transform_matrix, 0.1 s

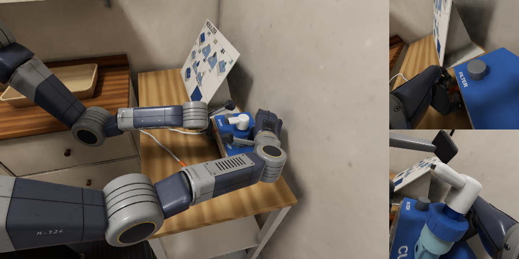R 721 18 88, 27 57 -77, 55 56 61, 0, tips 20 39 100, 19 59 108, 6 43 74, -10 40 66, -21 39 60. L 598 104 20, 32 -4 -95, -14 -99 0, 15, tips 17 -25 107, 18 -67 108, 6 -44 68, -10 -41 60, -22 -40 54. Base. Camera 369 -379 549, 24 68 -69, 94 -34 -2
right matrix: -0.787 0.554 0.273 0.721 0.596 0.564 0.572 0.018 0.163 0.613 -0.773 0.088; gripper: 0.000; thumb: 0.020 0.039 0.100; index: 0.019 0.059 0.108; middle: 0.006 0.043 0.074; ring: -0.010 0.040 0.066; little: -0.021 0.039 0.060
left matrix: 0.938 -0.139 0.316 0.598 -0.133 -0.990 -0.043 0.104 0.319 -0.002 -0.948 0.020; gripper: 0.015; thumb: 0.017 -0.025 0.107; index: 0.018 -0.067 0.108; middle: 0.006 -0.044 0.068; ring: -0.010 -0.041 0.060; little: -0.022 -0.040 0.054
base: 0.000 0.000 0.000

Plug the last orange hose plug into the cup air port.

right matrix: -0.791 0.548 0.270 0.717 0.589 0.564 0.579 0.020 0.165 0.618 -0.769 0.067; gripper: 0.010; thumb: 0.015 0.026 0.105; middle: 0.006 0.044 0.073; little: -0.021 0.039 0.059
left matrix: 0.939 -0.140 0.314 0.599 -0.133 -0.990 -0.043 0.103 0.317 -0.002 -0.948 0.020; gripper: 0.013; thumb: 0.018 -0.027 0.106; index: 0.017 -0.066 0.108; middle: 0.006 -0.044 0.072; ring: -0.010 -0.040 0.065; little: -0.021 -0.038 0.057
